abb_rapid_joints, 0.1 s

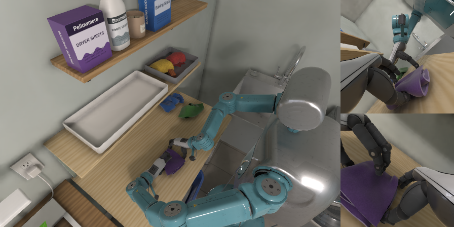R joints 80 -6 -95 89 -150 89 -75, 469 131 880, 9 13 -99, 99 -8 8, 79, tips 15 0 125, 21 94 126, 4 94 126. L joints 89 52 -123 69 14 73 51, 474 221 900, 0 -71 -70, 0 70 -71, 51, tips 15 -14 125, 21 -80 125, 4 -80 125. Torso joints 285. Base. Camera 229 590 1787, 36 -56 -75, -82 -57 3
T_ROB_R: MoveAbsJ [79.7,-6.0,-94.9,89.4,-150.5,89.1,-74.6], vmax, fine, tool0;
T_ROB_R: g_MoveTo 79.5;
T_ROB_R: Set_thumb [15.0,-0.4,124.5];
T_ROB_R: Set_index [21.2,94.0,125.8];
T_ROB_R: Set_middle [4.2,94.2,125.7];
T_ROB_L: MoveAbsJ [89.5,52.0,-123.2,69.4,13.9,73.2,51.0], vmax, fine, tool0;
T_ROB_L: g_MoveTo 50.6;
T_ROB_L: Set_thumb [15.1,-14.1,124.5];
T_ROB_L: Set_index [20.7,-79.7,125.2];
T_ROB_L: Set_middle [4.3,-79.7,124.9];
Set_torso [284.5];
Set_base [0.0,0.0,0.0];

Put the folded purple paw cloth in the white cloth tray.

T_ROB_R: g_MoveTo 80.0;
T_ROB_R: Set_thumb [15.6,-0.8,124.4];
T_ROB_R: Set_index [21.2,94.2,125.8];
T_ROB_R: Set_middle [4.3,94.4,125.7];
T_ROB_L: MoveAbsJ [92.9,52.5,-124.8,72.8,10.5,69.4,53.3], vmax, fine, tool0;
T_ROB_L: g_MoveTo 76.8;
T_ROB_L: Set_thumb [15.0,-0.1,124.5];
T_ROB_L: Set_index [20.7,-93.7,125.2];
T_ROB_L: Set_middle [4.3,-93.7,124.9];
